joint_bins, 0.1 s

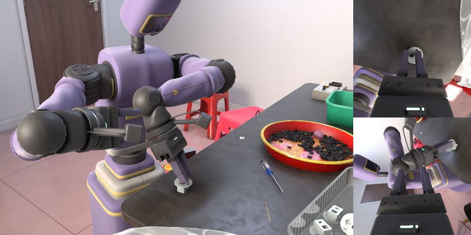R joints 87 44 -34 59 -42 112 5, 422 -182 917, -26 93 -25, 38 -14 -91, 34. L joints 114 -6 -95 84 74 -99 -62, 424 -68 774, 44 25 -87, 49 -87 0, 14. Torso joints 132. Camera 908 -423 1152, -76 52 -38, 56 83 1

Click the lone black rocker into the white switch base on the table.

128 128 128 128 128 128 128 128 129 128 129 127 129 128 127 91 128
